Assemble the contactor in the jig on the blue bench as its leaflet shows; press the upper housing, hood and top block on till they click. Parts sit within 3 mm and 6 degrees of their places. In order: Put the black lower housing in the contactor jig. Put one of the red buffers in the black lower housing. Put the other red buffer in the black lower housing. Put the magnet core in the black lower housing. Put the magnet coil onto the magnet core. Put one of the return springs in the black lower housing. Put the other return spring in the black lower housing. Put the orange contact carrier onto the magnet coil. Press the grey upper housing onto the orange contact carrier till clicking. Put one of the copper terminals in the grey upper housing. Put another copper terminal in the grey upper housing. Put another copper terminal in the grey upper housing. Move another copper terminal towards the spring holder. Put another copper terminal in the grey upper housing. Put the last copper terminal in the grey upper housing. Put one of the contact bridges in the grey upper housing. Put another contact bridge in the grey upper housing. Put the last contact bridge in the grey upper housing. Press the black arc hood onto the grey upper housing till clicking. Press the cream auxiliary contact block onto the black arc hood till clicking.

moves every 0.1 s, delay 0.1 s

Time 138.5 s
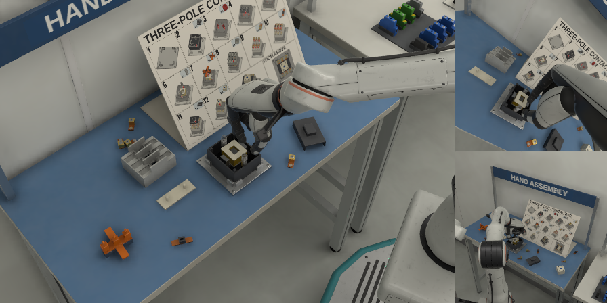C552 R510748454500600500433499574008t521545677i522587678m509562605r486557593l469556584e636662417

R500499499t500498500i499502500l501500501
R496496496500497501500t500492500i499508500
R489495492500493501500t500487500i499513500
R477496484500487500500t501484500i500517500
R466499476500480500500t500482500i500518500
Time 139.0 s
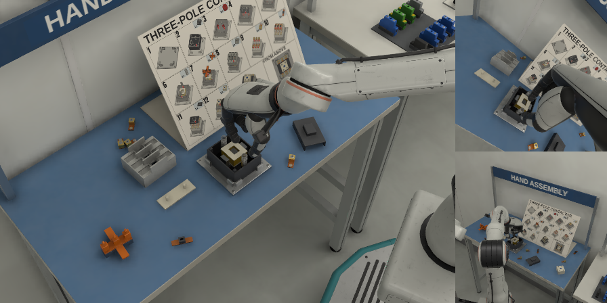C552 R506746451499600500427499569022t521536677i521596678m509562606r486557593l470556585e635662417

R459501471499476500500t500482500i500518500
R456502469499474501500t500487500i500513500
R455502468499473501500
R454502468499472502500
R454502468499472502500
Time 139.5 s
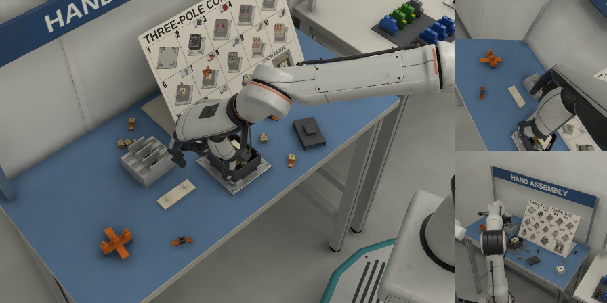C552 R483747434501600501404501528053t521516677i522618678m509562605r486557593l470556585e619662419

R454501468498473502500
R454501468498473502500
R454502468498473502500
R454502467498473502500
R455503468498473502500
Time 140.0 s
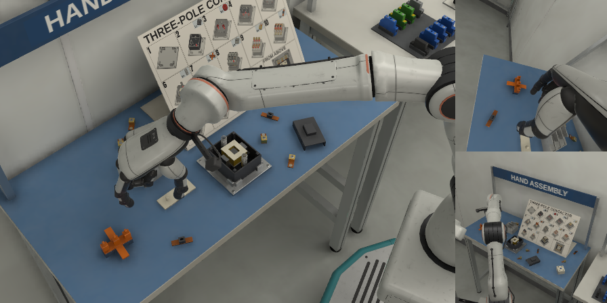C552 R457749416501600502403502476053t522515677i522618678m509562605r486557593l470556585e593670421

R459505471497476502500
R465508475497480502500
R479511485498487502500
R491512493499494501500
R498506499
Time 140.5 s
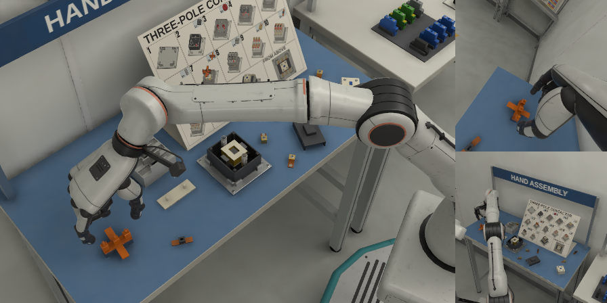C552 R440754404500600501418501443053t522515677i522618678m509562605r486557593l470556585e568688421

hold
R501499501499500501500
hold
hold
hold
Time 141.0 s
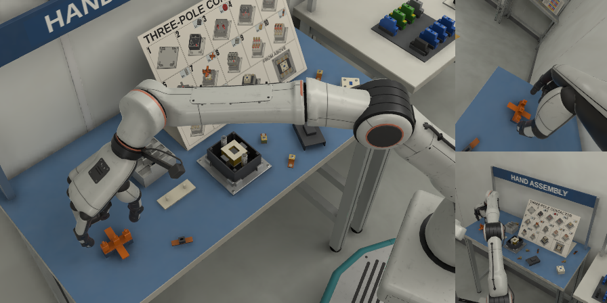C552 R439755403500600500418500442053t522515677i522618678m509562605r486557593l470556585e567689421

hold
hold
R502498500
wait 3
R501504501
R501510501
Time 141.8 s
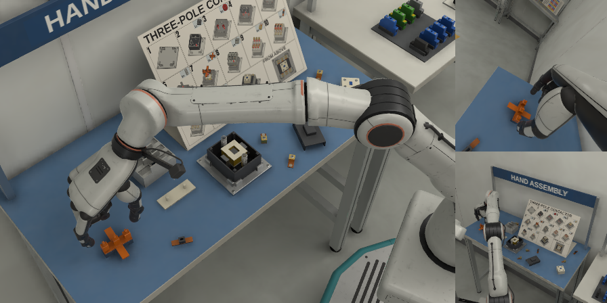C552 R439755403499600500418500443053t522515677i522618678m509562605r486557593l470556585e567689421

R501513501
R501512500
R501512500
R501512500
R502511500
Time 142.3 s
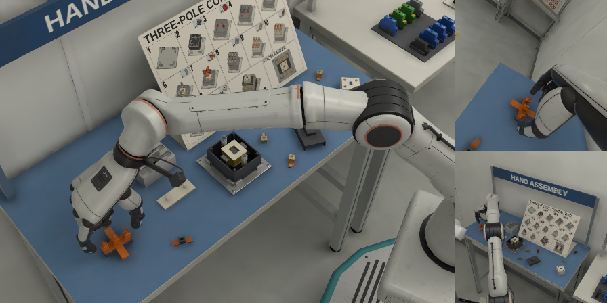C552 R439762403500600500418500442053t522515677i522618678m509562605r486557593l470556585e567690421

R502509501
R501504501
hold
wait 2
Rt500507500i500495500
hold
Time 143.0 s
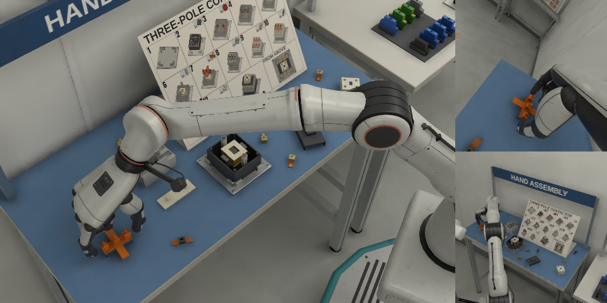C552 R439766403500600500418500443053t522515677i522618678m509562605r486557593l470556585e566690421

Rt500507500
Rt500504500i500495500
Rt500504500i500495500
Ri500495500
Rt500499500i500495500
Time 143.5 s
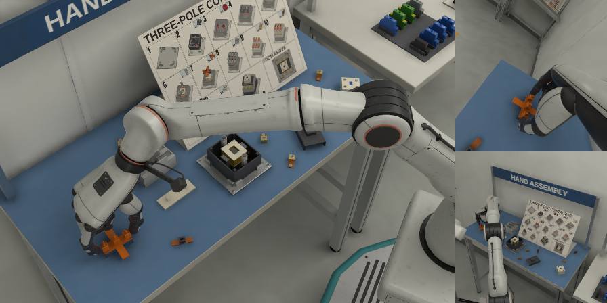C552 R439766403500600500418500443041t521523677i522610678m509562605r486557593l470556585e566690421

Rt500501499i500498499
Rt500506499i500495499m500500498r500500499l500500498
Rt501511499i501492499m500499495r500500496l500500496
R501498500t501511499i501491499l501500496
R501497500t501511499i501490499m500500495r500500496l501501496
